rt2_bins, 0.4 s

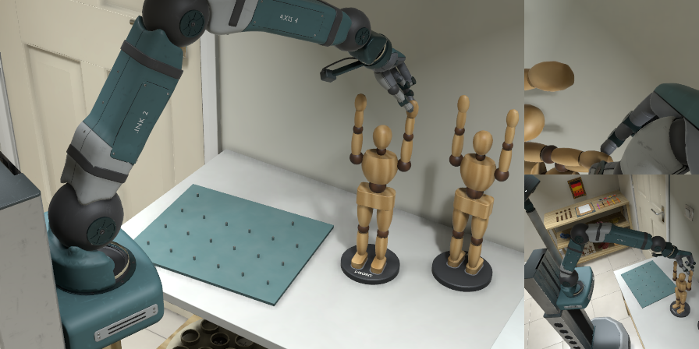R 728 -37 410, 31 -45 -84, 83 56 0, 3, tips 15 34 125, 15 61 126, 7 44 68. Camera -395 -1052 1194, 51 67 -54, 80 -60 0

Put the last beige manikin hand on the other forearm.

0 128 127 129 143 138 113 158 128 110 128 128 144 128 128 127 132
